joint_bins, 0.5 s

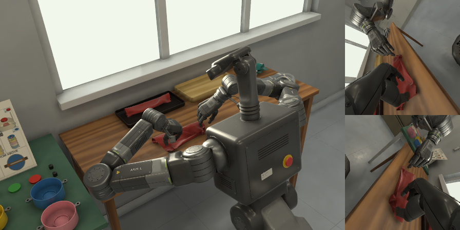R joints 79 50 -58 132 78 -69 -15, 423 -88 61, 32 -1 -95, 7 100 1, 19, tips 15 23 124, 15 71 125, 6 44 74, -10 40 66, -21 39 60. L joints 81 57 -61 134 81 -65 -19, 414 109 60, 33 1 -94, -5 100 -1, 20, tips 15 -23 124, 15 -71 125, 6 -44 74, -10 -40 66, -21 -39 59. Torso joints 145. Base. Camera -550 696 937, 71 -44 -55, -56 -82 -6

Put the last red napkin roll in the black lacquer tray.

142 121 134 117 127 107 190 68 128 126 128 128 130 128 128 128 128 128 128 128 128 128 128 145 119 133 110 130 104 182 72 128 132 128 129 124 128 128 128 128 128 128 128 128 128 128 128 128 128 128
